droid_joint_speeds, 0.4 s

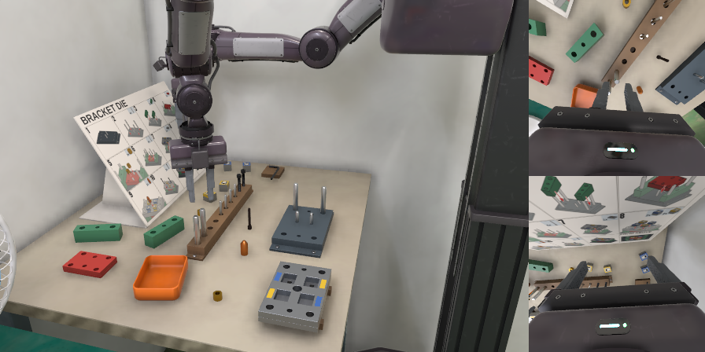R joints 41 0 0 53 -1 -94 1, 649 -225 188, 0 0 -100, 0 -100 0, 110. L joints 85 21 -121 84 -56 -2 94, 477 109 126, 0 0 -100, -87 -50 0, 28. Torso joints 885. Camera 108 883 531, 26 -88 -39, -96 -28 -1

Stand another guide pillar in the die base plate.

[0.00, 0.00, 0.00, 0.00, 0.00, 0.00, 0.00, 0.00, -0.14, -0.06, -0.03, -0.16, 0.09, -0.03, -0.07, 0.75, 0.000]
